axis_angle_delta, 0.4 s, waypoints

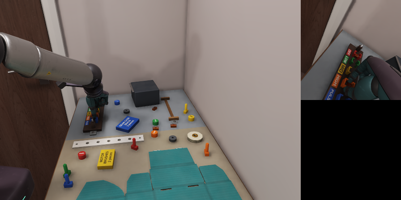R 240 450 27, -5 -1 -100, -25 97 0, 1, tips 15 35 125, 16 57 126, 7 45 65, -10 42 58, -22 41 52. Base. Camera 605 -289 483, -16 88 -45, 99 17 -3

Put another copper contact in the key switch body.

position: 0.0 0.0 0.0; rotation: -0.13 0.45 0.88 0.7; gripper: 0.7; thumb: 0.0 -0.5 0.0; index: -0.1 0.4 0.0; middle: 0.0 0.0 0.0; ring: 0.0 0.0 0.0; little: 0.1 -0.1 0.1
base: 0.0 0.0 0.0
